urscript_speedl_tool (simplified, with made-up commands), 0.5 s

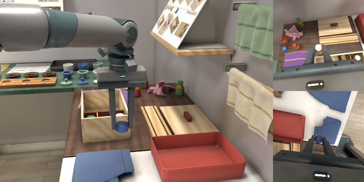R -41 367 707, 0 100 0, -98 0 -18, 36. L -38 347 1153, 56 82 11, 19 0 -98, 29. Base. Camera 532, 0 35 94, 100 0 0

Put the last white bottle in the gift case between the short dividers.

right: speedl(in_tool([0.000, 0.000, 0.000, 0.00, 0.00, 0.00]), a=5)
right: rq_move(195)
left: speedl(in_tool([-0.097, 0.156, -0.069, 0.00, 0.00, 0.00]), a=5)
left: rq_move(209)
set_base([0.000, 0.000, 0.000])
